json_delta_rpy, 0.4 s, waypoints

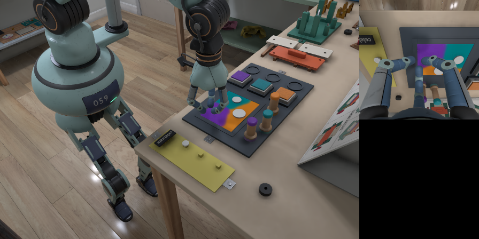R 451 106 45, 0 1 -100, 47 88 1, 15, tips 0 -18 144, 12 7 144, -12 7 144. Base. Camera 822 -320 541, -55 47 -69, 70 70 -9

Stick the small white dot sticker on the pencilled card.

{"arm": {"position": {"x": 16.9, "y": -108.4, "z": -1.4}, "rotation": {"roll": -0.3, "pitch": 0.0, "yaw": 0.0}, "grip": 0.19, "thumb": {"thumb_x": 0.0, "thumb_y": -3.5, "thumb_z": 1.8}, "index": {"index_x": 6.6, "index_y": 3.8, "index_z": 2.5}, "middle": {"middle_x": -6.5, "middle_y": 3.7, "middle_z": 2.5}}}
